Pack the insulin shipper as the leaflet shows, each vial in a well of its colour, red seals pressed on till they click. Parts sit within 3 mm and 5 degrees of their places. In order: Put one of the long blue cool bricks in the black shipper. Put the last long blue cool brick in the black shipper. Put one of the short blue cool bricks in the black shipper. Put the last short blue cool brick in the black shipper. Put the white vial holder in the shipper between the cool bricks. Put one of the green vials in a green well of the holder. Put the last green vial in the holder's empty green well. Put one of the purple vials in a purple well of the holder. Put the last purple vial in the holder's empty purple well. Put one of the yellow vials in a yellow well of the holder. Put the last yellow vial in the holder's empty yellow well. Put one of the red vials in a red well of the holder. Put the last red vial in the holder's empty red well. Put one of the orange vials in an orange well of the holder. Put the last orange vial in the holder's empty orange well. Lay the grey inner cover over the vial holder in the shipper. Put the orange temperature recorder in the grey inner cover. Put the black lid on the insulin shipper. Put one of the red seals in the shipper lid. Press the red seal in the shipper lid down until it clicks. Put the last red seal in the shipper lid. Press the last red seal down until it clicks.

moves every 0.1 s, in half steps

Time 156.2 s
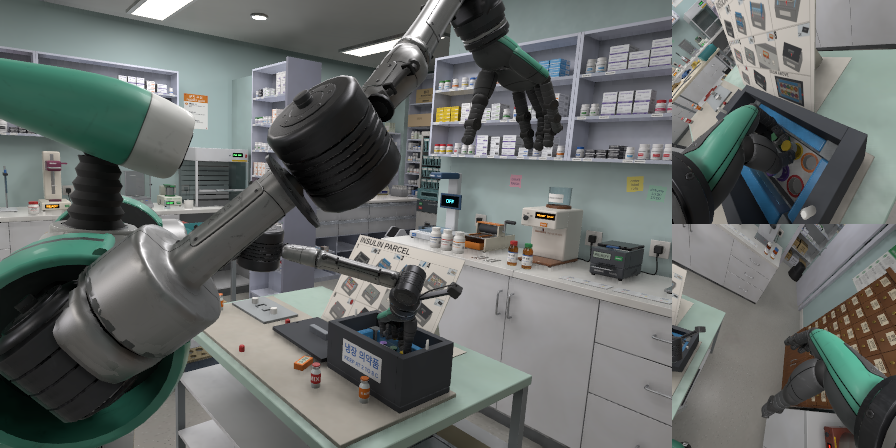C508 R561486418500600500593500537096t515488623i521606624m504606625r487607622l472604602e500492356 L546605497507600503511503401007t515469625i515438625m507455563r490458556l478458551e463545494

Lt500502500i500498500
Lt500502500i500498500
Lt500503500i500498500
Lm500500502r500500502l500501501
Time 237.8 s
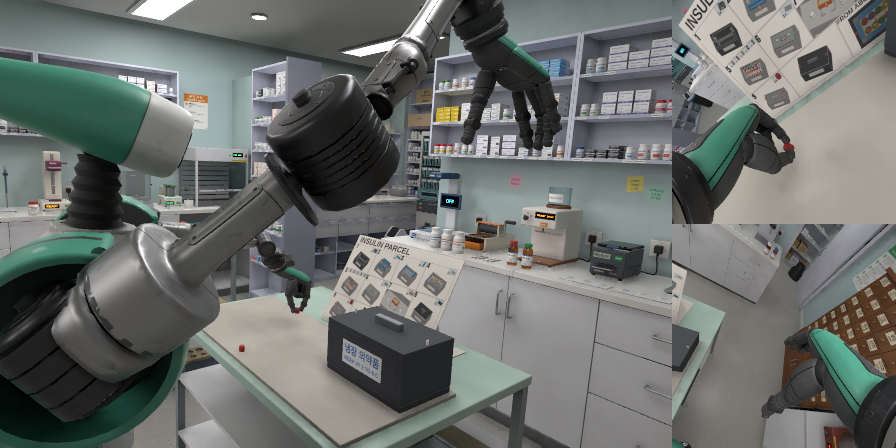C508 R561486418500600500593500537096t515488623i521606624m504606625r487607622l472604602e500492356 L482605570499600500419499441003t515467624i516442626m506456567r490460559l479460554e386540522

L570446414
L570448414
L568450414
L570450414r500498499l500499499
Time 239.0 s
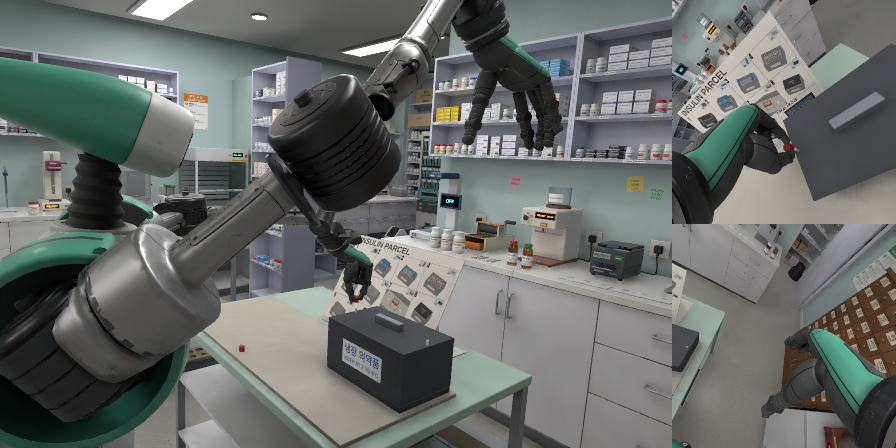C508 R561486418500600500593500537096t515488623i521606624m504606625r487607622l472604602e500492356 L519581524499600500419499441003t515467624i516442626m506456565r490457557l478459552e415533524

hold
hold
L500512500504500494500
L501520497509500490500
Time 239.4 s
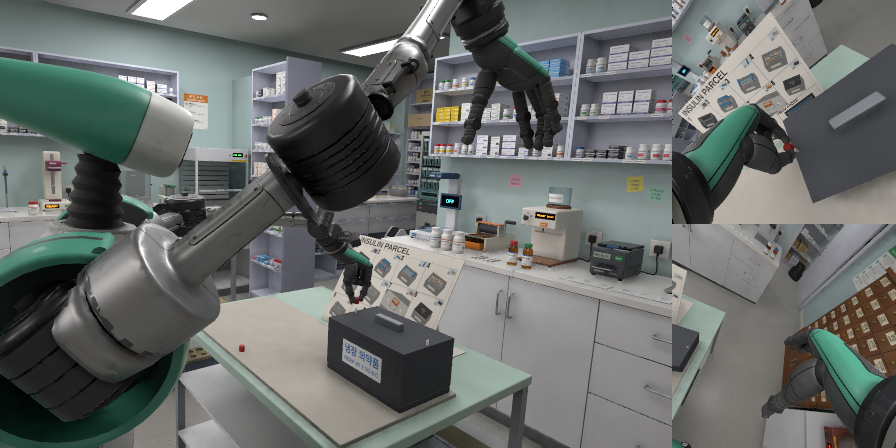C508 R561486418500600500593500537096t515488623i521606624m504606625r487607622l472604602e500492356 L519582524501600502419502441003t515467624i516442626m506456565r490457557l478459552e414533524

L499518496506500493500
L499510498e498498501
L500508500e502496499
L500508500t502493498e500498500
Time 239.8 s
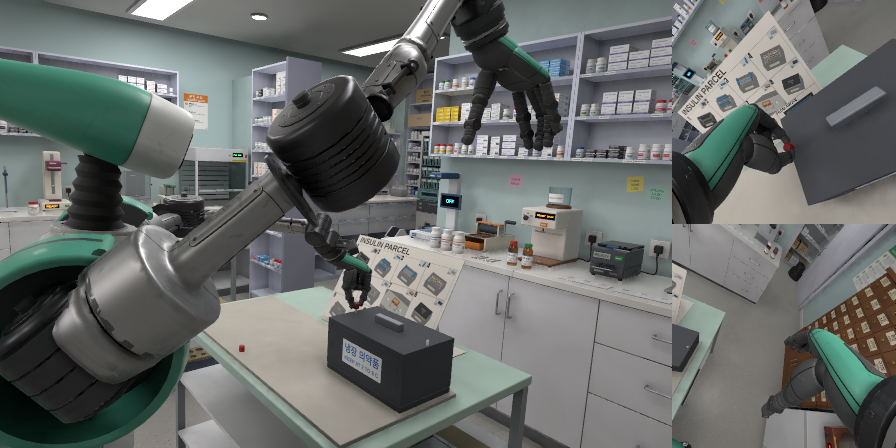C508 R561486418500600500593500537096t515488623i521606624m504606625r487607622l472604602e500492356 L519585524503600504420505441003t515467624i516442626m506456565r490457557l478459552e413534524

L500508500
L499510498
L499508498
hold
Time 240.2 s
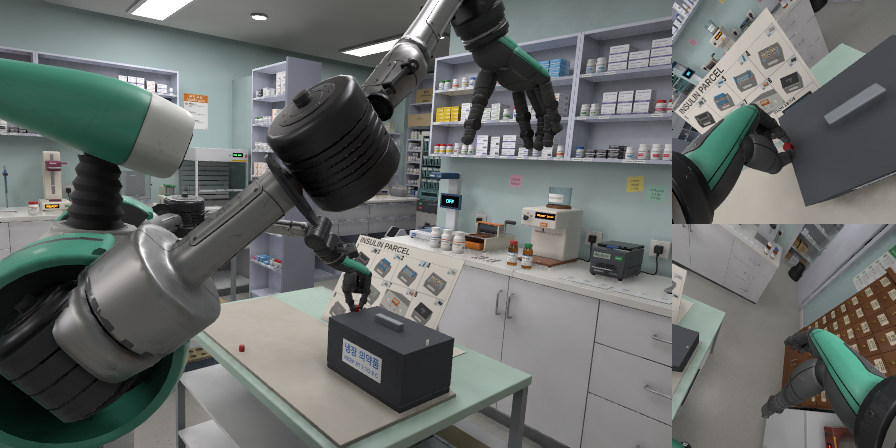C508 R561486418500600500593500537096t515488623i521606624m504606625r487607622l472604602e500492356 L519587524503600504420505441003t516467624i516442626m506456565r490457557l478459552e413534524

hold
hold
Lt501497499i500504499
Lt500501500i500501500
Li500499500
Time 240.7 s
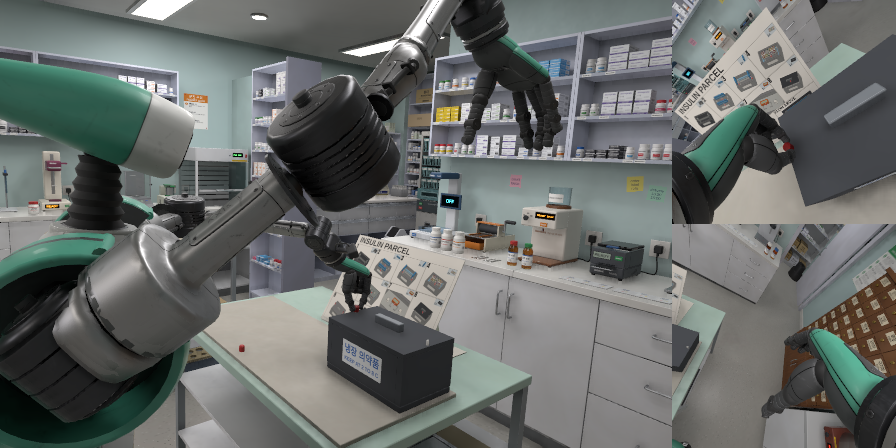C508 R561486418500600500593500537096t515488623i521606624m504606625r487607622l472604602e500492356 L519587524503600504419505441004t516468624i516441626m506456565r490457557l478459552e413534524

Lt500502500i500499500
Lt500502500i500498500
Lt500503500i500497500
Lt500502500
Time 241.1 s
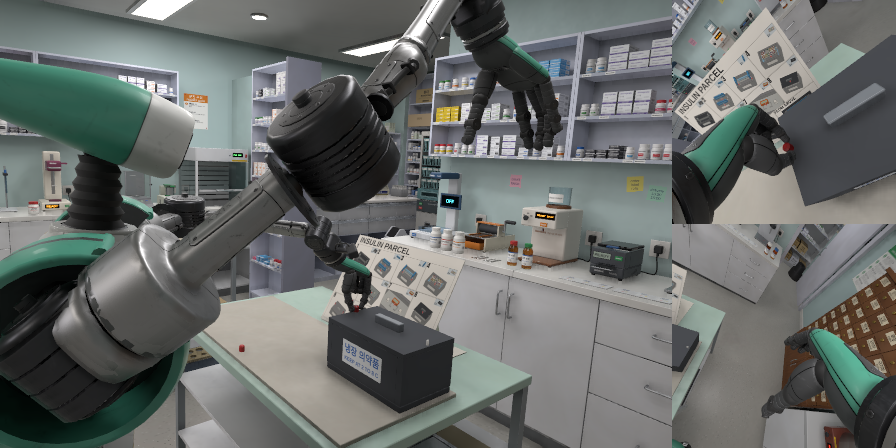C508 R561486418500600500593500537096t515488623i521606624m504606625r487607622l472604602e500492356 L519587524503600504419505441007t516470624i516439626m506456565r490457557l478459552e413534524

Lt500501500i499496499m500500502r500501502l500501502
Lr500502504l501502503
Li499498500m500501507r500501503l501502505
Lt499500500r500503504
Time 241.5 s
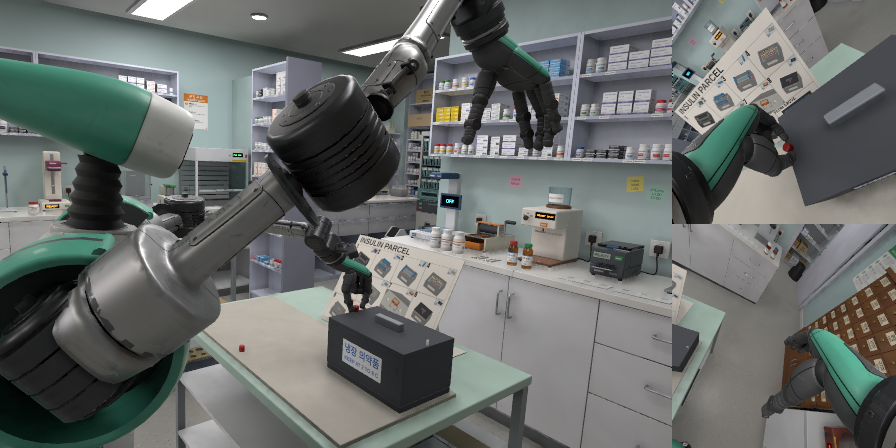C508 R561486418500600500593500537096t515488623i521606624m504606625r487607622l472604602e500492356 L519587524503600504419505441010t516471624i515435625m506456568r490459560l479461555e413534524

Lm500500505r500502503l500500504
Lm500500502r500501503
Lm500500502r500500502l500500502
Lm500500502r500500502
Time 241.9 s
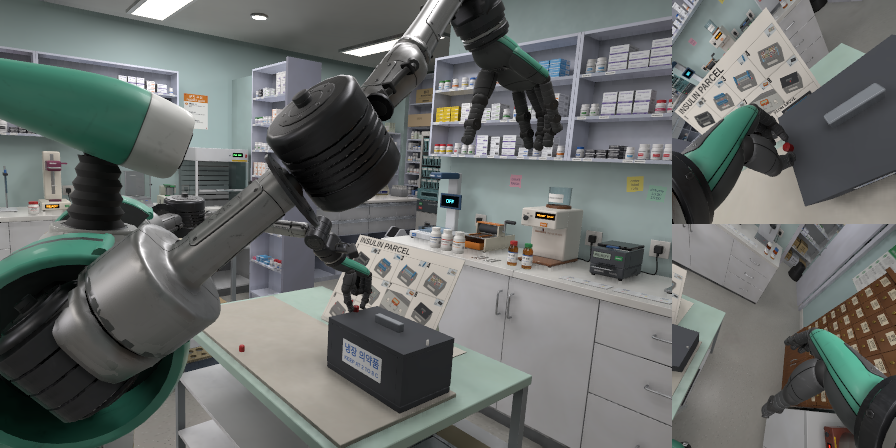C508 R561486418500600500593500537096t515488623i521606624m504606625r487607622l472604602e500492356 L519587524503600504419505441010t515471624i515435626m507457573r490461564l478461559e413534524

L498492501497500499500r500500502
L496482501493500498500r500499501
L486478497491500493500r500499501
L474484488492500484500
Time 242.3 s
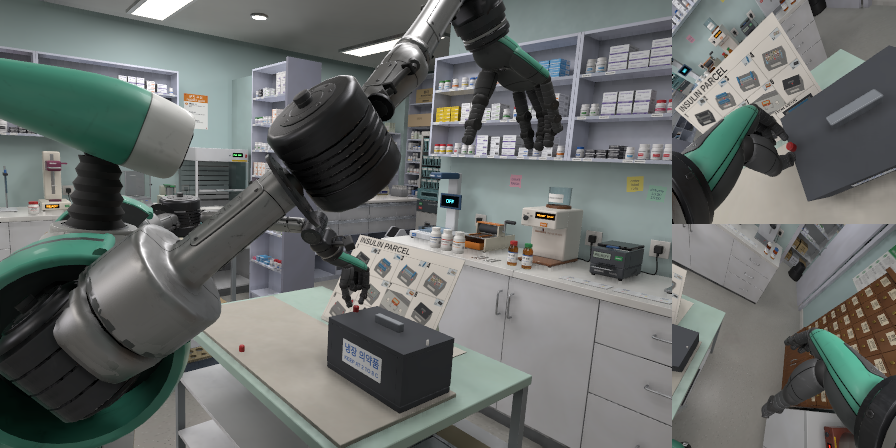C508 R561486418500600500593500537096t515488623i521606624m504606625r487607622l472604602e500492356 L518583523508600499420506441010t515471624i515435626m507457574r490460566l478461559e411534524

L473492485496500484500
L486498490499500492500
hold
L502500499
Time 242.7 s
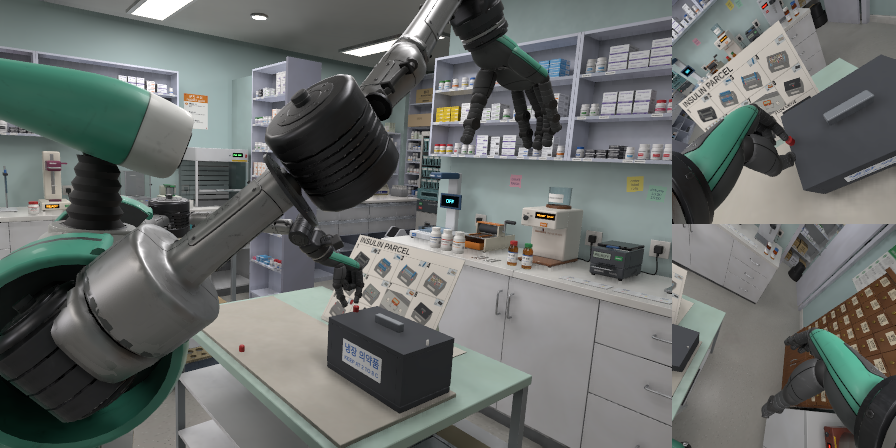C508 R561486418500600500593500537096t515488623i521606624m504606625r487607622l472604602e500492356 L515583521513599498420510440010t515471624i515435626m507457574r490460566l478461559e404535525

hold
L500506500
L498520501
L500530500
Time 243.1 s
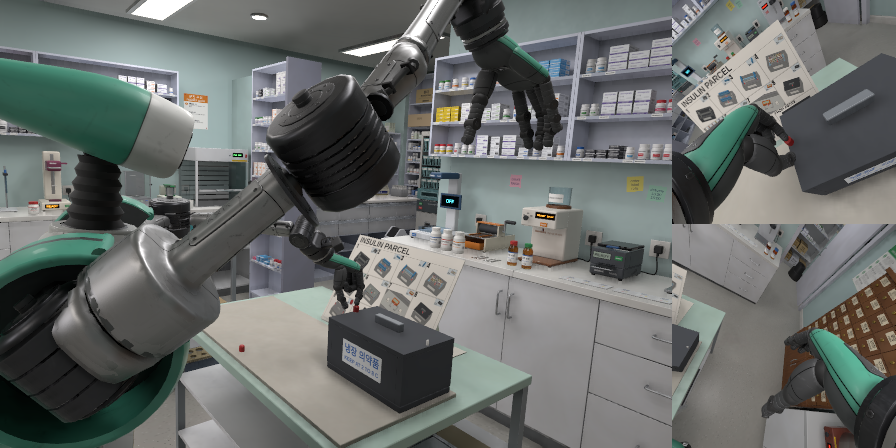C508 R561486417500600500593500537096t515488623i521606624m504606625r487607622l472604602e500492356 L516584521514599498420511441010t515471624i515435626m507457574r490460566l478461559e405536525

L497542499
L497548499
Li500501500
L496532501
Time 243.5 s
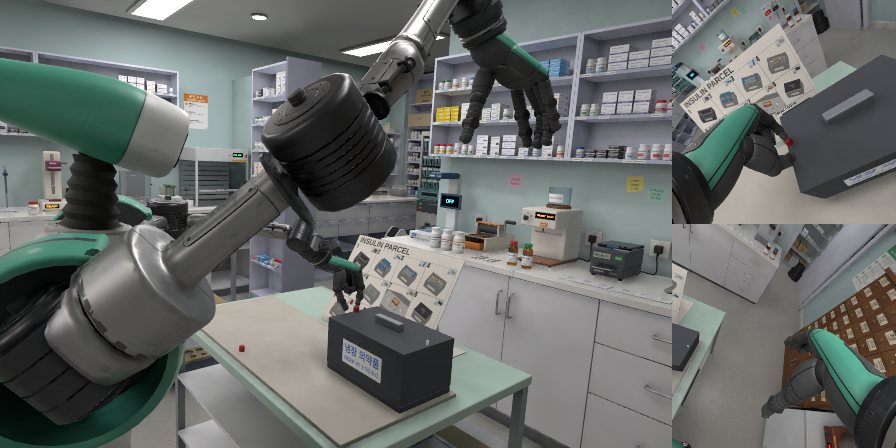C508 R560486417500600500593500537096t515488623i521606624m504606625r487607622l472604602e500492356 L516585521517599500421514441011t515471624i515432625m507457574r490460566l478461559e404536525

L498504501i500504500
L507490506496500512500
L521490516498500518500i501505499
L523500515501500519500
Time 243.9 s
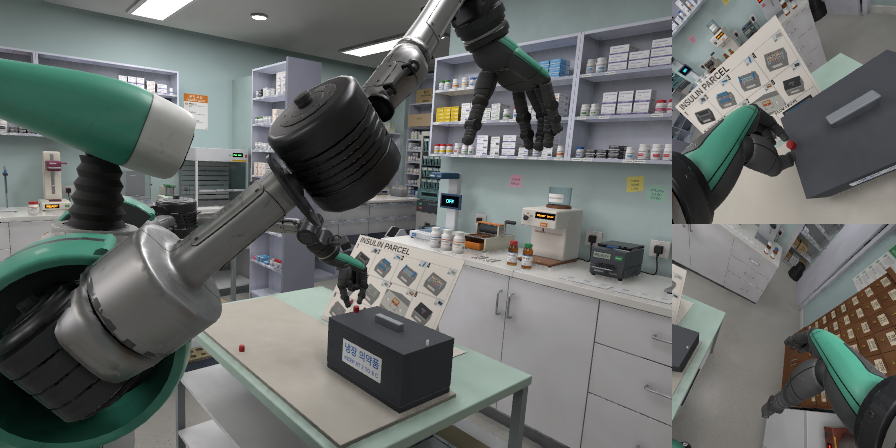C508 R561486418500600500593500537096t515488623i521606624m504606625r487607622l472604602e500492356 L518584523507600498420505441009t515471624i515437625m507457574r490460566l478461559e408535525

L515518505503500518500i500499500e541486495
L506524500503500514500
hold
L500502500501500502500
